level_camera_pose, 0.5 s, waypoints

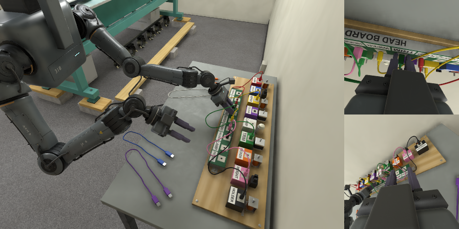R 56 534 454, 87 45 -21, -42 43 -80, 33. L 298 678 737, 66 70 -26, 37 0 93, 21. Base. Camera 734, 0 69 72, 100 0 0
R514634363587545479458543420033 L574669434566570474537500593021 B500500500

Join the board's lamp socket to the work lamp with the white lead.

L574670434566570474537500593033
